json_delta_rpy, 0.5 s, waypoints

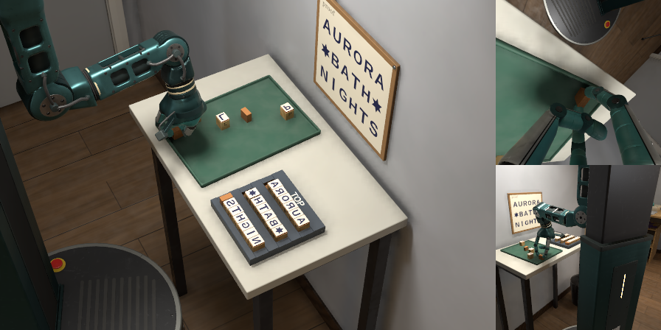R 313 110 33, -14 27 -95, -45 84 30, 32, tips 0 30 106, 18 10 157, -19 11 157. Base. Camera 391 -1190 1357, 4 67 -74, 100 -8 -2

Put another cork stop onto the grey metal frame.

{"arm": {"position": {"x": 19.0, "y": -25.4, "z": 34.7}, "rotation": {"roll": -0.4, "pitch": 0.0, "yaw": -0.2}, "grip": 0.12, "thumb": {"thumb_x": 0.0, "thumb_y": -0.2, "thumb_z": 0.5}, "index": {"index_x": -11.4, "index_y": -6.6, "index_z": -3.9}, "middle": {"middle_x": 11.1, "middle_y": -6.8, "middle_z": -4.0}}}
